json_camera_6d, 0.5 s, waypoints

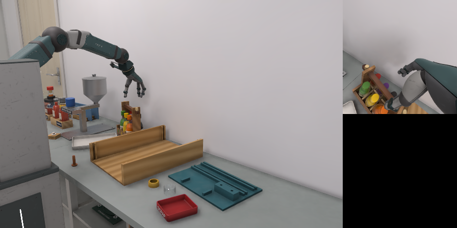R -207 -103 1568, -17 94 28, 74 -7 66, 80, tips 15 -1 124, 23 94 128, 6 95 125. Base. Camera 555, 0 -97 -26
{"arm": {"position": [-0.207, -0.103, 1.568], "rotation": [-0.647, -0.321, 0.692, 0.744, -0.067, 0.665], "gripper": 0.080, "thumb": [0.015, -0.001, 0.124], "index": [0.023, 0.094, 0.128], "middle": [0.006, 0.095, 0.125]}, "base": [0.000, 0.000, 0.000]}

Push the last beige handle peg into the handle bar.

{"arm": {"position": [-0.226, -0.079, 1.619], "rotation": [-0.815, -0.183, 0.550, 0.580, -0.241, 0.778], "gripper": 0.081, "thumb": [0.015, -0.001, 0.124], "index": [0.024, 0.099, 0.126], "middle": [0.006, 0.095, 0.125]}, "base": [0.000, 0.000, 0.000]}
